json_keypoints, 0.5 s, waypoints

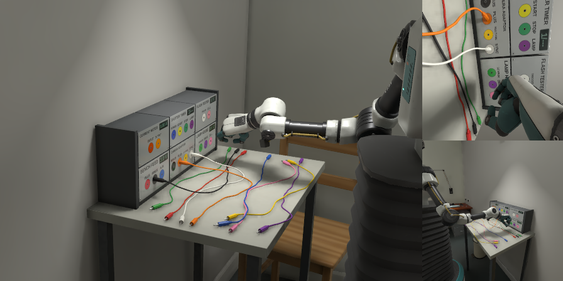R 510 -571 69, 21 -66 -72, 97 20 11, 5, tips 17 32 106, 18 62 108, 6 43 75, -9 40 66, -21 39 59. Base. Camera 296 1158 621, 15 -94 -30, -99 -17 2
{"arm": {"points": [484.6, -491.5, 155.7, 497.9, -573.2, 67.9, 522.8, -568.1, 70.7], "thumb": [17.2, 32.3, 106.1], "index": [18.0, 62.3, 107.7], "middle": [6.3, 43.4, 74.5], "ring": [-9.5, 39.6, 66.0], "little": [-21.1, 39.0, 59.2]}, "base": [0.0, 0.0, 0.000]}

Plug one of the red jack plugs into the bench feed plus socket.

{"arm": {"points": [479.8, -578.5, 136.4, 460.4, -647.2, 39.1, 484.4, -654.2, 42.5], "thumb": [17.1, 32.5, 106.0], "index": [17.6, 62.5, 107.6], "middle": [6.3, 43.2, 74.4], "ring": [-9.5, 39.7, 65.5], "little": [-20.9, 39.0, 59.2]}}
